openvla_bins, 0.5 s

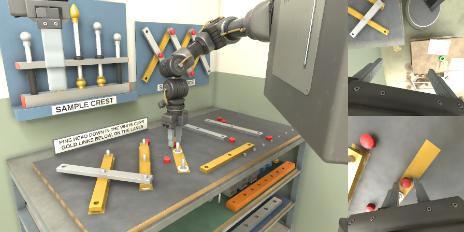R 4 100 993, -1 95 30, 61 -23 76, 35. L -170 -60 374, -1 95 30, 41 28 -87, 110. Camera 433, 1 -95 -30

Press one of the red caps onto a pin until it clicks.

127 131 129 128 128 128 0 128 128 128 128 128 128 255
